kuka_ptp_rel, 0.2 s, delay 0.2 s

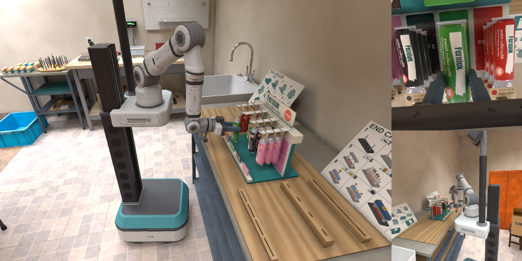R joints 46 53 132 -56 -82 -4, 518 -215 973, 97 17 -18, -18 98 0, 36. Torso joints 606. Base. Camera 316 -1125 1491, 0 86 -51, 100 -1 -1

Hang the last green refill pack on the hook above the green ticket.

GRIP(32.2)
